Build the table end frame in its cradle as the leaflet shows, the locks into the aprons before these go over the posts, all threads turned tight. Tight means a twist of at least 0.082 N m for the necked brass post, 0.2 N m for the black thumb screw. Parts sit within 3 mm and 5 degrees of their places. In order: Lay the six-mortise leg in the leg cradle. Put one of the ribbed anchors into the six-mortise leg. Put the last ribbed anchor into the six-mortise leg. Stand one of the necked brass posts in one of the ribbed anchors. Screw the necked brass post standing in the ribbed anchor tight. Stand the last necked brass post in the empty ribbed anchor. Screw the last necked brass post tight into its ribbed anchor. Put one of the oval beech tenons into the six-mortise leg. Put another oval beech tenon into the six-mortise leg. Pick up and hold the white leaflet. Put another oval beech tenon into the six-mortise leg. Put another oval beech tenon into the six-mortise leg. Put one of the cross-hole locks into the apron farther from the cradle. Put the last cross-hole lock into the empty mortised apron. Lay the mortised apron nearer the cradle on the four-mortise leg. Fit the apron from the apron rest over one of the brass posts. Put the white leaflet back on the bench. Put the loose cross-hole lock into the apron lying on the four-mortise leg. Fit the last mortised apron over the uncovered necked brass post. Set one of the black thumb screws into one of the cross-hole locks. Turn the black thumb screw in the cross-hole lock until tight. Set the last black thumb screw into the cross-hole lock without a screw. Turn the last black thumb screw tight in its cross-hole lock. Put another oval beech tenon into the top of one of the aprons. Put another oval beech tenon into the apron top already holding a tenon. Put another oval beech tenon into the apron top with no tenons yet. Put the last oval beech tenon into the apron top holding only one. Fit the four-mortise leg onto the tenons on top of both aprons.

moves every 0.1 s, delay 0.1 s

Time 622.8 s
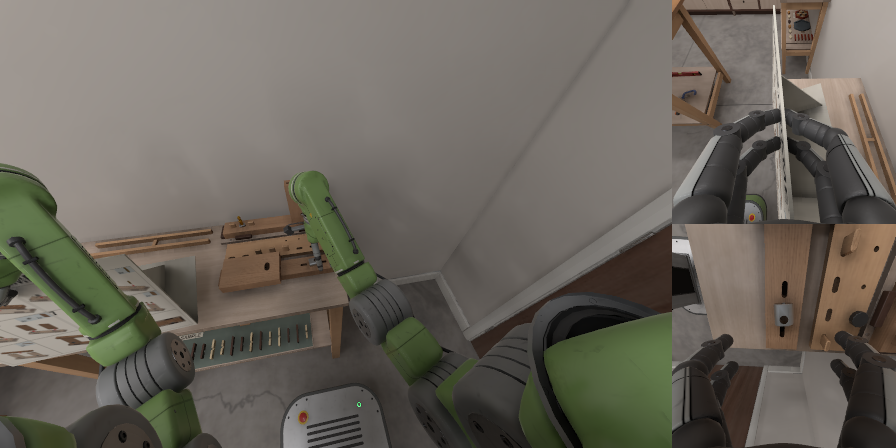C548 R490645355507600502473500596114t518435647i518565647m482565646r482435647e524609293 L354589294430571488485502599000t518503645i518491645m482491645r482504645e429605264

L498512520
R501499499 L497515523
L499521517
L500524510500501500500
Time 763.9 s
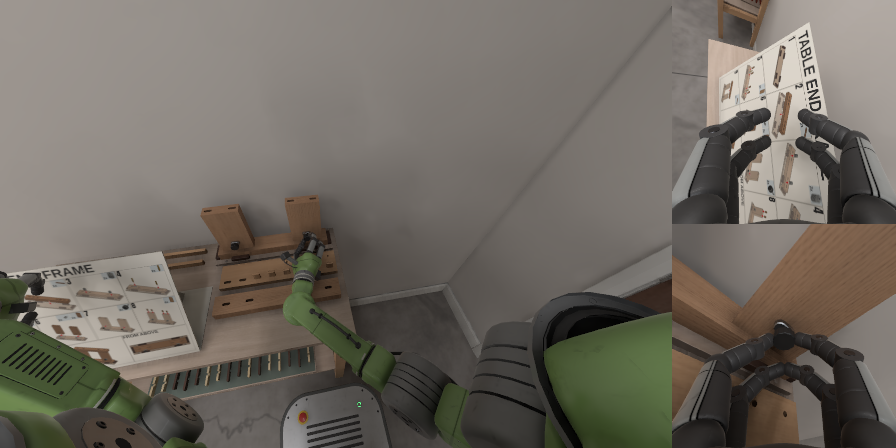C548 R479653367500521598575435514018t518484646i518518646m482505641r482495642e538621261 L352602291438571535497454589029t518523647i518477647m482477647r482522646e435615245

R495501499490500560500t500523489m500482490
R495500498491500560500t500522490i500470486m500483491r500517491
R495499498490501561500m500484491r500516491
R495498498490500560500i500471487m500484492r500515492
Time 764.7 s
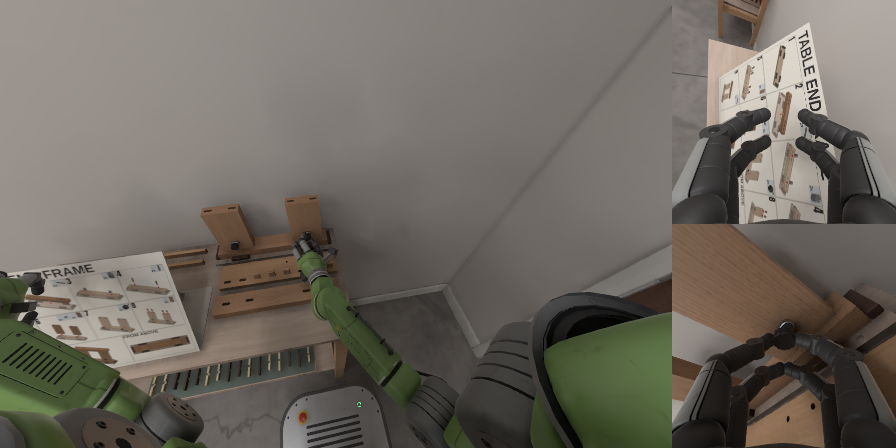C548 R473652366461514591550586509018t518484646i518518646m482505642r482495642e549632253 L351602292438571535497454589029t518523647i518477647m482477647r482522646e435615245

R500495499493500542500i499474489m500487494r500512494
R500497499496500524500t500518492m500488494
Ri499475489r500511494
Rt501517493i499476490m500489495r500510495
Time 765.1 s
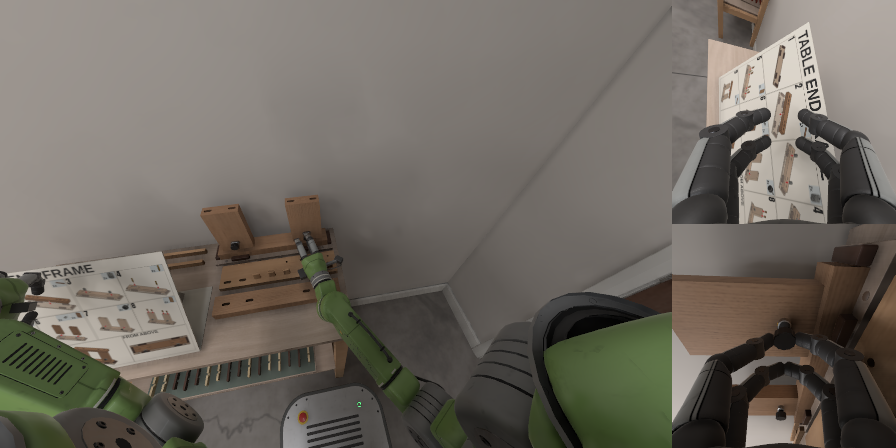C548 R473650366457501590505600501019t518484646i518518646m482506642r482495642e550642252 L351602291438571535497454589029t518523647i518477647m482477647r482522646e435615244

Ri499476490
Ri499476490m500490495
Rt500514494i499480492m500491496r500508496
R501500499500500499500t500506498i500491497m500496498r500504498
R501501499500500497500t499500500i500501500m500501500r500499500
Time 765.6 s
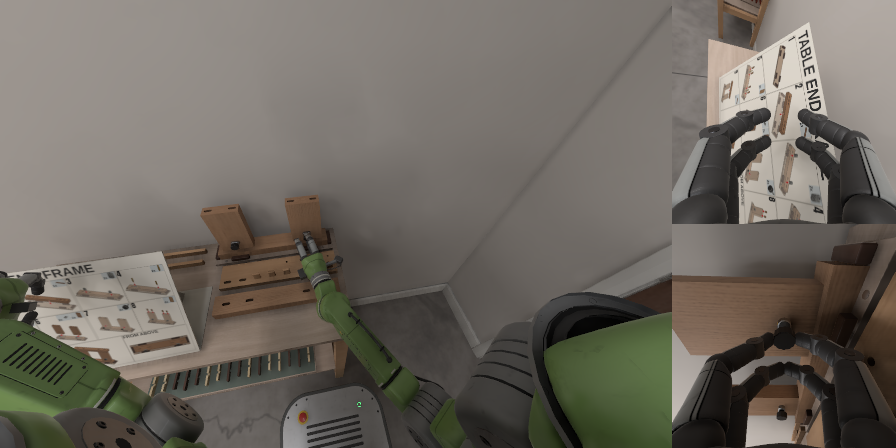C548 R473650366457501590505600501019t519483647i518518646m482506642r482494642e550642252 L351602292438571535497454589029t518523647i518477647m482477647r482522646e435615245

R501501499501500495500t500499500
R501501499501500492500t500499500i500502500m500502500r500499500
R501501499501500483500t500499499i500502500m500502500r500498500
R502502499501499471500t500496500i500504500m500505501r500495501
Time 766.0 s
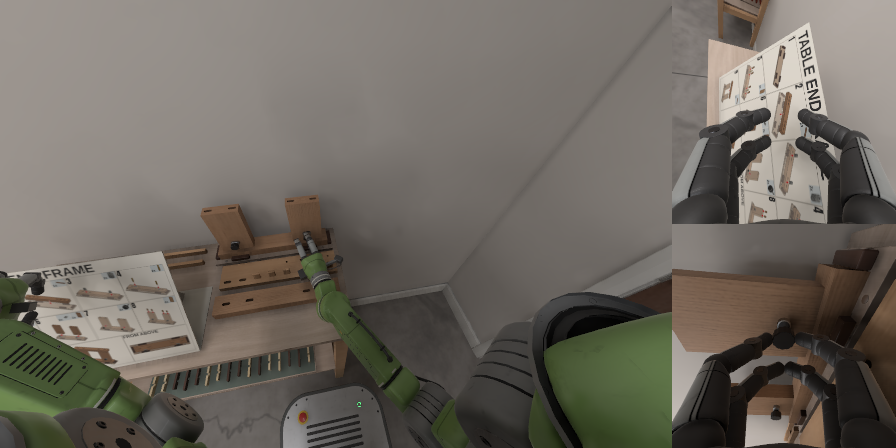C548 R473650366457503590512599502023t519481647i518520646m482507643r482493643e550641252 L351602292438571535497454589029t518523647i518477647m482477647r482522646e435615245

R502502499501499463500t500496499m500510502r500490502
R503502499502498456500i500501500m500511503r500489503
R504502499505497448500t500499500m500510503r500490503
R505502500507496443500
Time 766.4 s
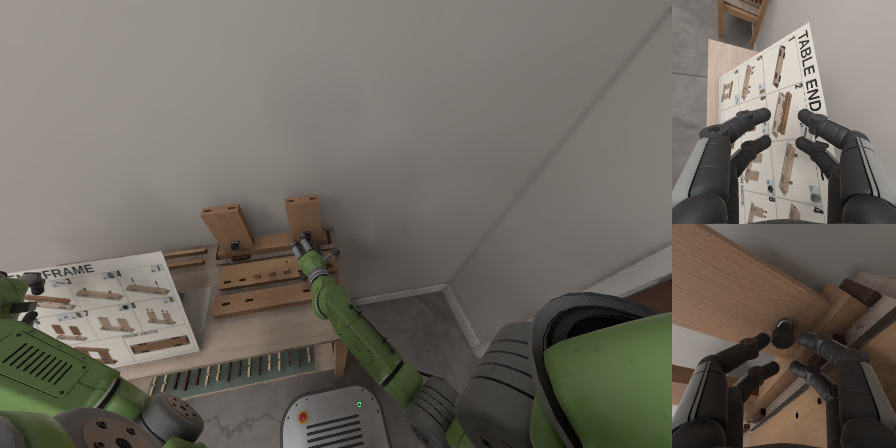C548 R474652366462521590557582505031t518477646i518524646m482516644r482485644e549629253 L351602292438571535497454589029t518523647i518477647m482477647r482522646e435615245

R506501500508495441500t500501500m500504501r500496501
R507500500508495441500t500501500
R507499500509495441500
R507498501510495442500
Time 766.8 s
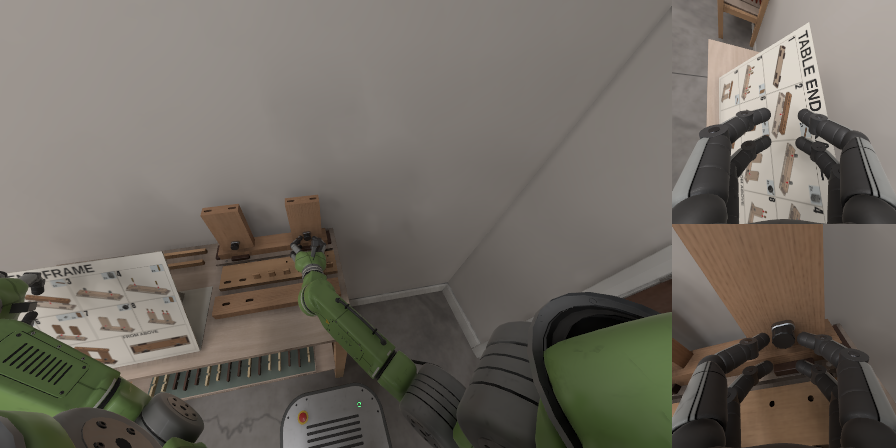C548 R477654366480535592598513516030t518477646i518523646m482522646r482478646e545620257 L351602292438571535497454589029t518523647i518477647m482477647r482522646e435615245

R506497500510495442500
R506496500511496442500
R505495500512496442500
R505495501514497442500
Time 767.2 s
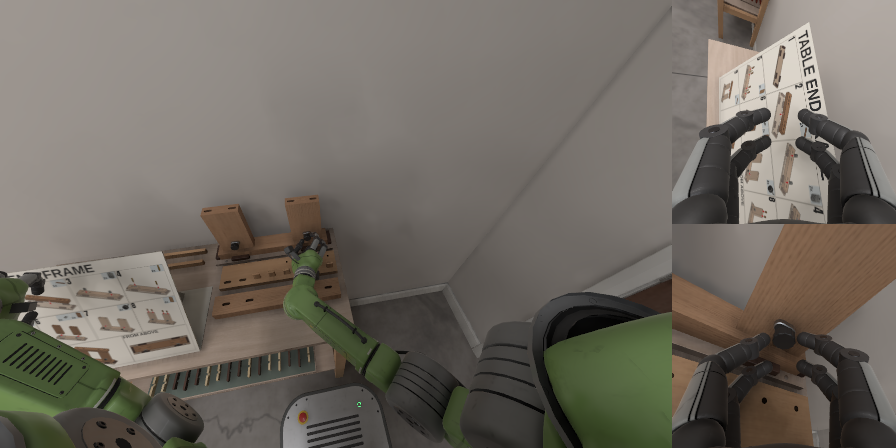C548 R479653367501528596573434518029t518477646i518523646m482522646r482478646e538617261 L352602292438571535497454589029t518523647i518477647m482477647r482522646e435615245

R503495500515498444500
R502496499512499460500
R501497499506499482500
hold
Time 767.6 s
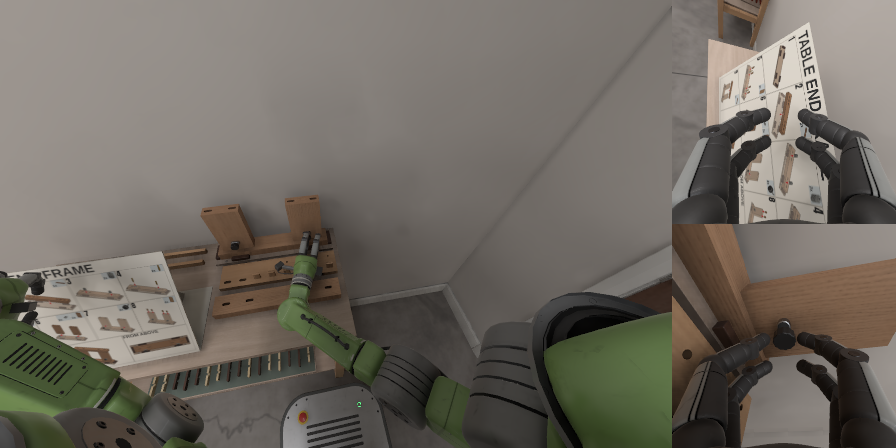C548 R481650367510503599508400502029t518477646i518523646m482523646r482478646e533618264 L352602291438571535497454589029t518523647i518477647m482477647r482522646e435615245

hold
R501499499500500500500t500501500m500499500
Rt500505500i500496500m500495500r500504500
R501500500
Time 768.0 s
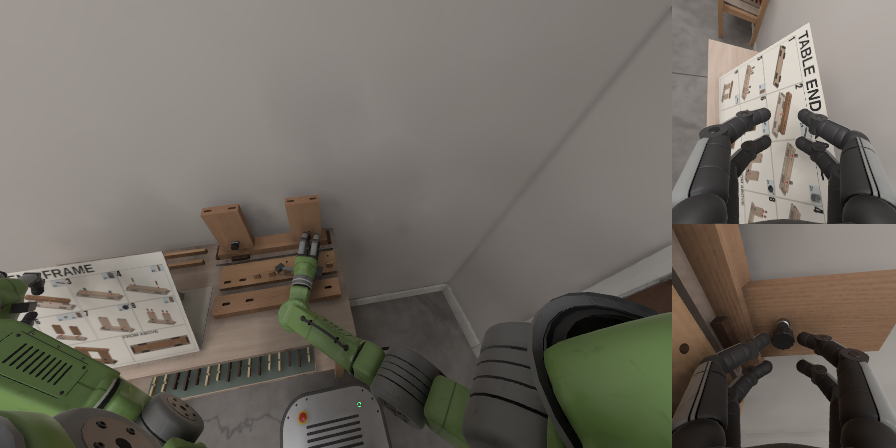C548 R481650367510501600504400501029t518478646i518523646m482522646r482478646e533619264 L351602291438571535497454589029t518523647i518477647m482477647r482522646e435615245

Rt500505500i500496500m500495500r500504500
Rt500499500i500496500m500495500r500504500
Ri500501500r500504500
Rt500509497i500488496m500489496r500511496
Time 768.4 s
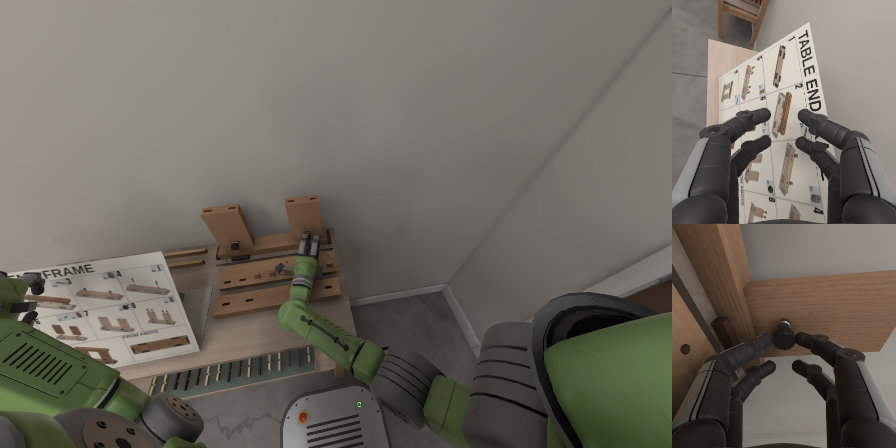C548 R481650367510501600504400501023t518481647i518519647m482516646r482483646e533619264 L352602292438571535497454589029t518523647i518477647m482477647r482522646e435615245

Rt500521491i500473487m500475487r500525488
R501499499500500501500t500530485i500460477m500465477r500535478
R501501500498500517500m500474482r500527483
R500503500494500540500t500527487i500463480m500477486r500524486
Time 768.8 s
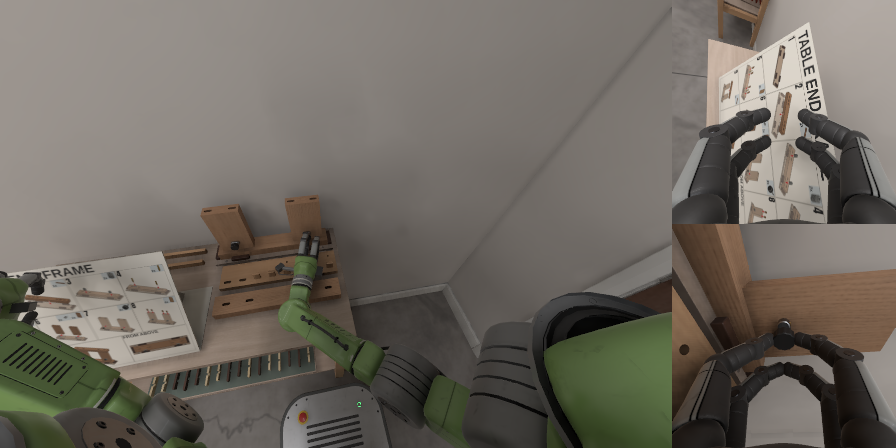C548 R481650367510502600507400502018t518484646i518517646m482504641r482495641e533619264 L352602291438571535497454589029t518523647i518477647m482477647r482522646e435615244

R499504500491500556500t500525488i500465482m500478488r500522488
R498505499490500560500t500524488i500466482m500480488r500520488
R497504499491500560500t500523489i500468483m500481489r500519489
R496503499491500561500t500522490i500469485m500482490r500518490
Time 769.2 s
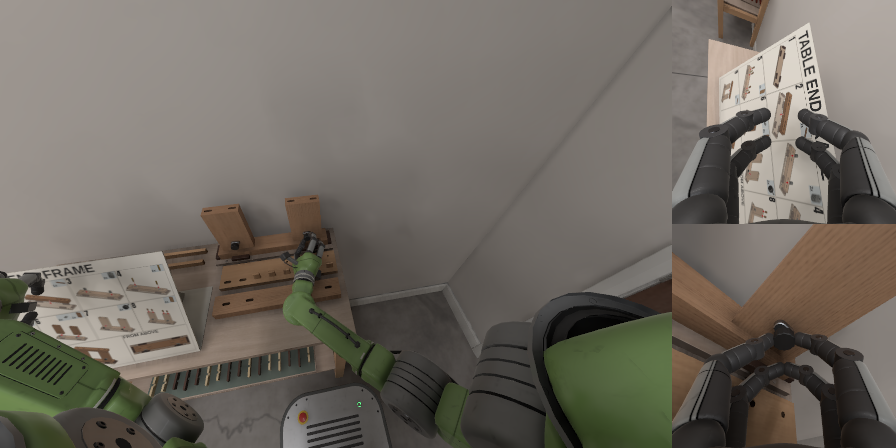C548 R479653368501520598574434513018t518484646i518518646m482505642r482495642e538619262 L352602292439571535497454589029t518523647i518477647m482477647r482522646e435615245

R495502499490500561500i500470485r500517490
R495501499490500560500t500521491i500470486m500483491r500517491
R495499499490500560500i500471486r500516491
R495498499490500560500m500484491
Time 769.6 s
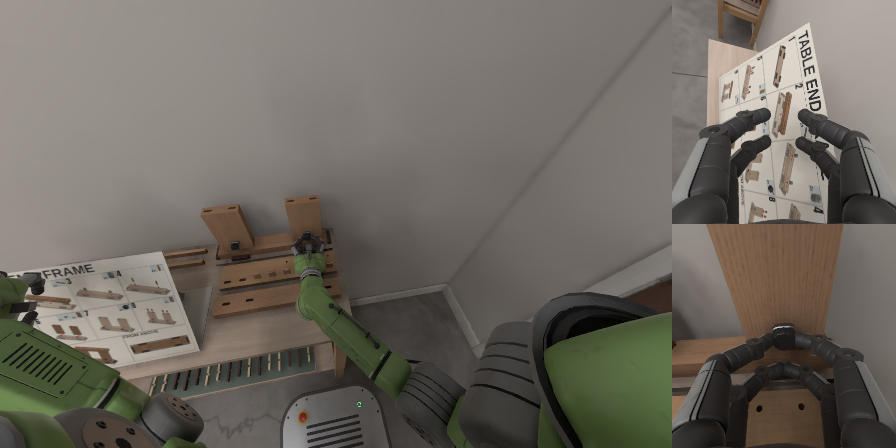C548 R476654367480526594597515517018t518484646i518518646m482505642r482494642e544623258 L351602292438571535497454589029t518523647i518477647m482477647r482522646e435615245

R495497499490500560500t500520491i500472487r500515492
R496496499490500560500m500485492
R497496499491500557500t501519492i500473488r500514493
R499496500491500553500m500486493
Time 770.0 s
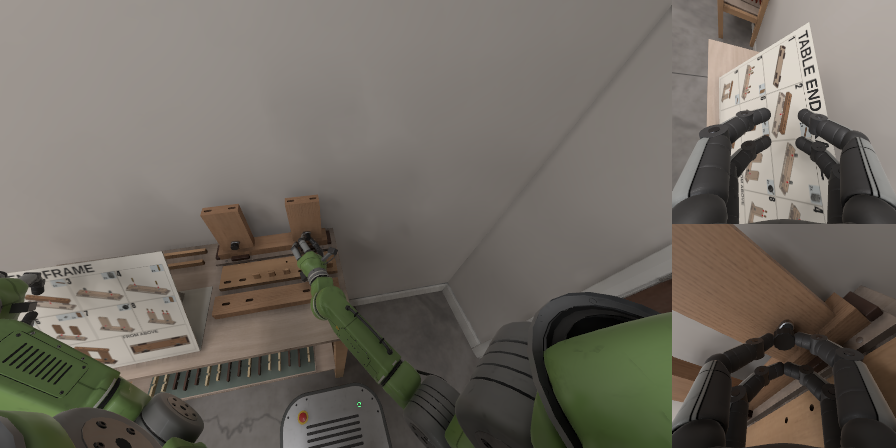C548 R473652367461514591552585509018t518484646i518518646m482505642r482494642e549631254 L351602292438571535497454589029t518523647i518477647m482477647r482522646e435615245

R499496500493500544500
R500498500496500525500t500519492r500513493
Ri500474489m500487493
hold
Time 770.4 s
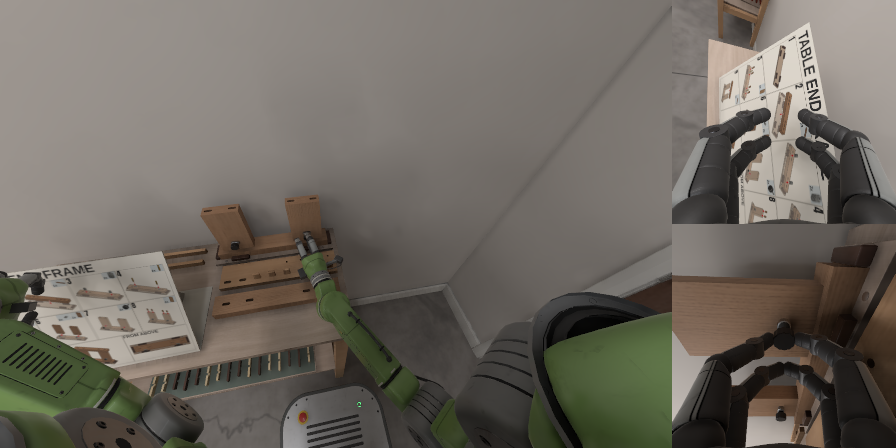C548 R473650366457502590505600500018t519483646i518518646m482505642r482494642e550641252 L351602292438571535497454589029t518523647i518477647m482477647r482522646e435615245

hold
R500501499500500499500t500511496i500484494m500492496r500508496
R500501499500500497500t500502499i500497499m500499499r500501499
R500501499501500494500t500499500i500501500m500501500r500499500
R500501499501500490500t500499500i500502500m500501500r500499500
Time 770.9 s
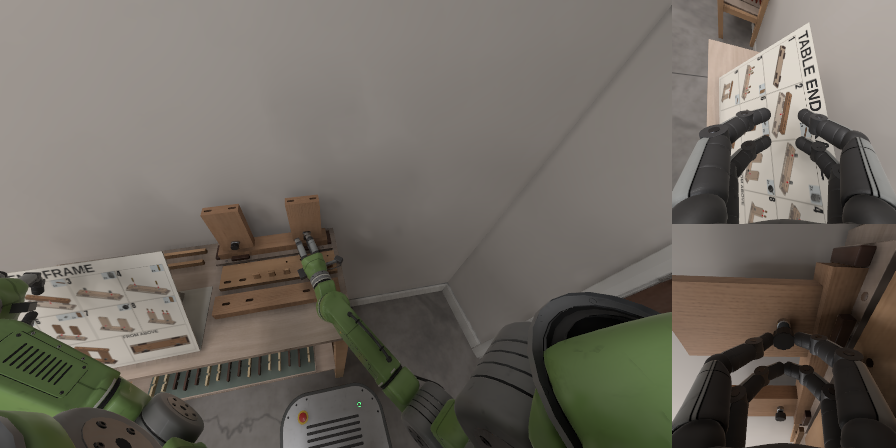C548 R473650366457502590507600501020t519482647i518518646m482506642r482494643e550641252 L351602292438571535497454589029t518523647i518477647m482477647r482522646e435615245

R501502499501500479500t500499500i500502500m500502500r500498500
R502502500501499468500t500499500i500503500m500502500r500498500
R503502499501498461500t500496500i500504500m500509502r500491502
R504502499503498453500t500496499i500502500m500512503r500489503
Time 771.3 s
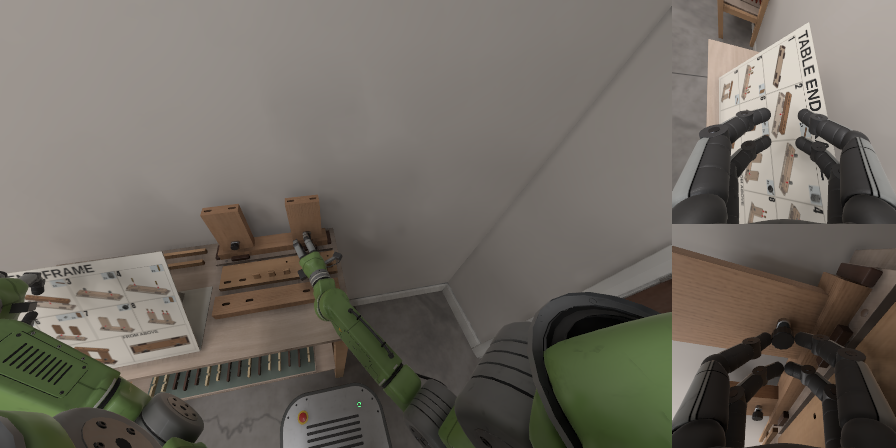C548 R473651366459512590534594503025t519479647i518520646m482508643r482491643e550635252 L351602292438571535497454589029t518523647i518477647m482477647r482522646e435615245

R504502499506497446500m500512503r500489503
R505501500508495442500t500501500m500508502r500493502
R507501501508495441500r500496501
R507500501509495441500m500503501r500497501
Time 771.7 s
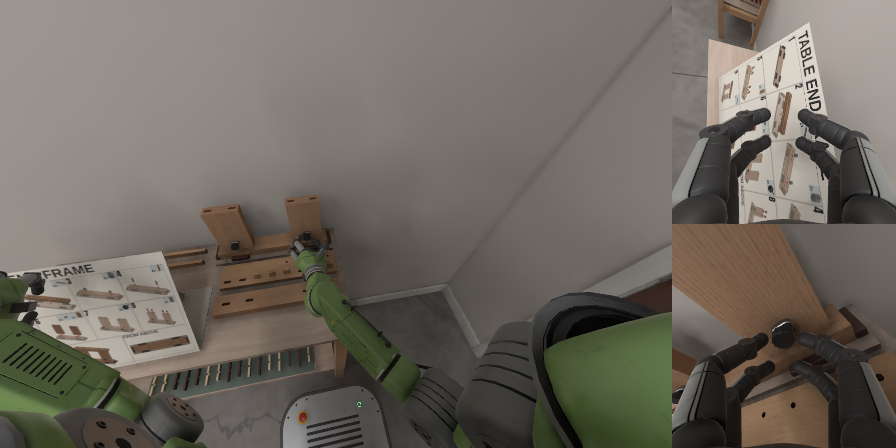C548 R475653366472531591588547511031t519476646i518523646m482520646r482480646e547622256 L351602292438571535497454589029t518523647i518477647m482477647r482522646e435615245

R507498500510495442500
R507497500510495442500
R507497501510495442500
R506496501511496442500
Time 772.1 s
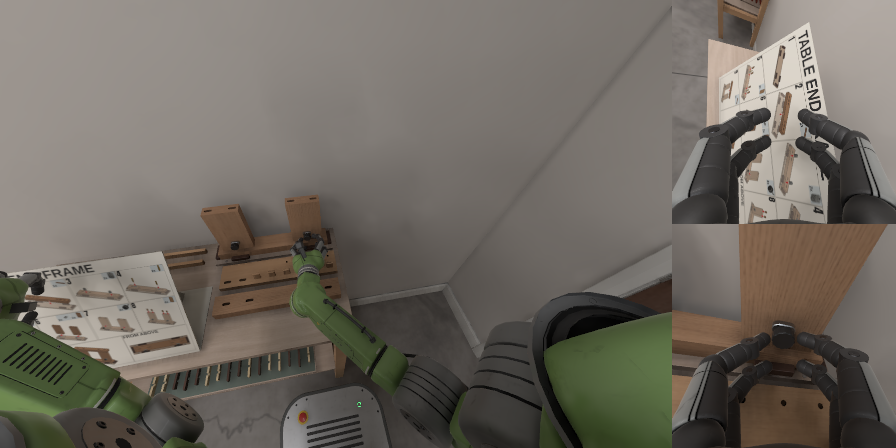C548 R478653367493532594592465519029t519478647i518523646m482523647r482478647e541617260 L352602292438571535497454589029t518523647i518477647m482477647r482522646e435615245

R505494500513496442500
R504494500515497443500
R503495500515498447500
R502496500510499466500
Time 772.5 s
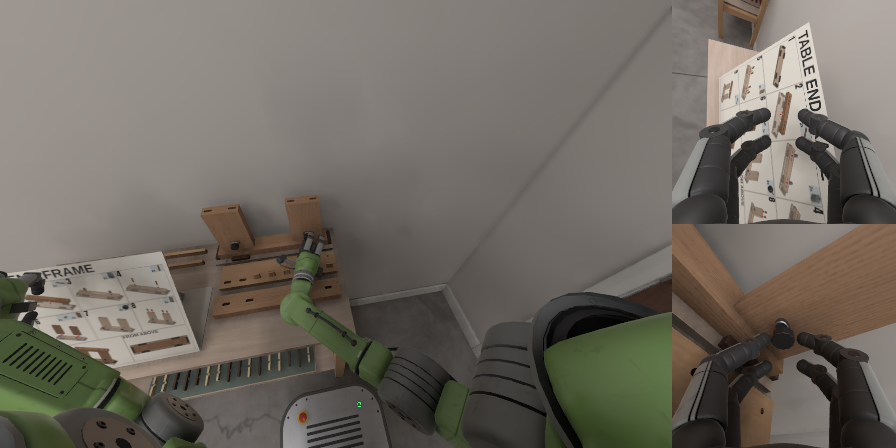C548 R481651368507513599534407510029t519478647i518523646m482523647r482477647e535616263 L352602292438571535497454589029t518523647i518477647m482477647r482522646e435615245

R501498499505500487500
hold
hold
Rt500503500i500498500m500497500r500503500
